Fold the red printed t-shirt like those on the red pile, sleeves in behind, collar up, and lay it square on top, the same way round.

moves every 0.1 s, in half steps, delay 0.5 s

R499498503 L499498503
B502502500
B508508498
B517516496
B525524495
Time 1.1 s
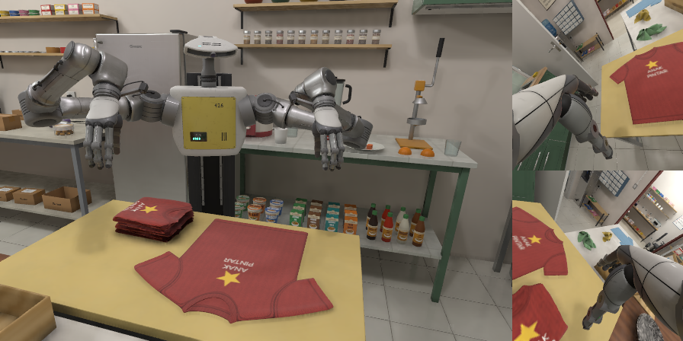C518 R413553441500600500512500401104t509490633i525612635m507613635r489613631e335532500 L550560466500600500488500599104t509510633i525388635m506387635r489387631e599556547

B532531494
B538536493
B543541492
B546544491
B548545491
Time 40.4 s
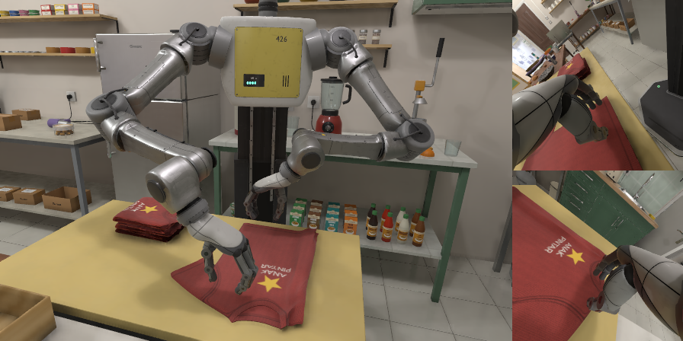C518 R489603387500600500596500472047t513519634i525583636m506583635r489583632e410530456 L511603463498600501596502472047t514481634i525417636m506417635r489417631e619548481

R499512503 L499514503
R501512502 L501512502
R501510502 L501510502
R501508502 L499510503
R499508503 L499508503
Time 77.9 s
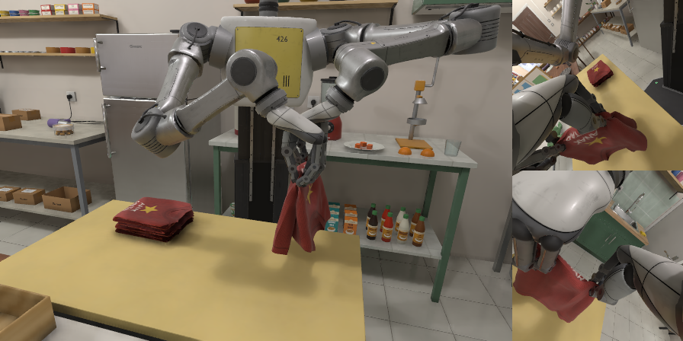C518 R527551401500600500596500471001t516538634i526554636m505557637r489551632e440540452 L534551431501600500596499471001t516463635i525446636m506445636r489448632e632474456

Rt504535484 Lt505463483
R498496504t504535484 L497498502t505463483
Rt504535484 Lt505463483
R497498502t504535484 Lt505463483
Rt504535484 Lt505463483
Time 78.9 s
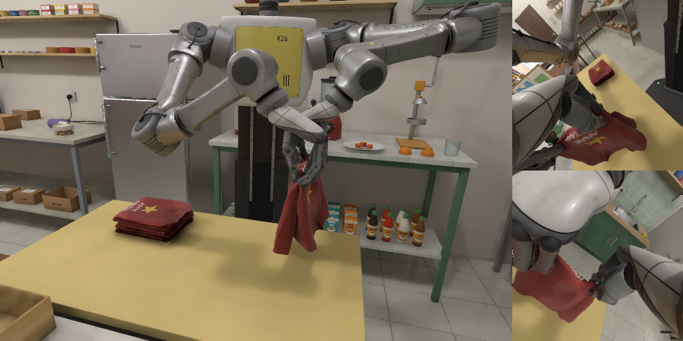C518 R527551401500600500596500473001t516538634i526554636m505557637r489551632e440539452 L533550431500600500596500472001t516463635i525446636m506445636r489448632e632473456

Rt504535484 Lt505463483
Rt504535484 Lt505463483
Rt504535484 Lt505463483
Rt504535484 Lt505463483
Rt504535484 Lt505463483
Rt504535484 Lt505463483
Rt504535484 Lt505463483
Rt504535484 Lt505463483
Rt504535484 Lt505463483 B497495500
Rt504535484 Lt505463483 B491487500
Rt504535484 Lt505463483 B485477500
Rt504535484 Lt505463483 B480469500
Rt504535484 Lt505463483 B474461500
Rt504535484 Lt505463483 B470454500
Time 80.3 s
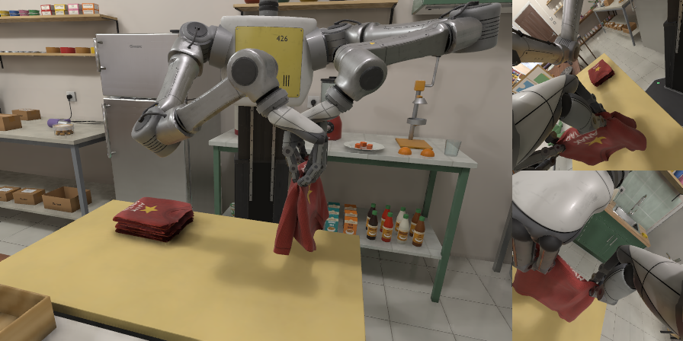C518 R527551401500600500596500473001t516538634i526554636m505557637r489551632e440539452 L533550431500600500596500472001t516463635i525446636m506445636r489448632e632473456

Rt504535484 Lt505463483 B467449501
Rt504535484 Lt505463483 B465446501
Rt504535484 Lt505463483 B463444500
Rt504535484 Lt505463483 B464445500
Rt504535484 Lt505463483 B465447500
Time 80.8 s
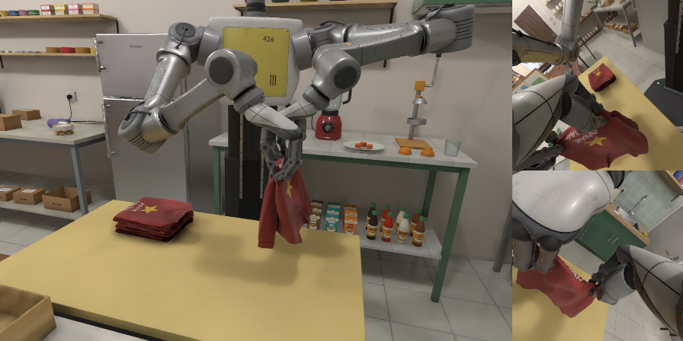C518 R514551409500600500596500472001t516538634i526554636m505557637r489551632e426539460 L519550440500600500596500472001t516463635i525446636m506445636r489448632e618473464

Rt504535484 Lt505463483 B467450500
Rt504535484 L501500502t505463483 B471456500
Rt504535484 Lt505463483 B476463500
Rt504535484 Lt505463483 B480470500
Rt504535484 Lt505463483 B486478500
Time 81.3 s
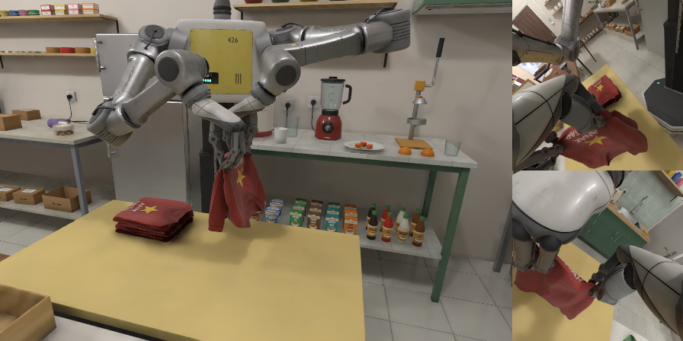C518 R484551427500600500596500473001t516538634i526554636m505557637r489551632e397539478 L490550457500600500596499472001t516463635i525446636m506445636r489448632e589473482

Rt504535484 Lt505463483 B492487500
Rt504535484 Lt505463483
Rt504535484 Lt505463483
Rt504535484 Lt505463483
Rt504535484 Lt505463483
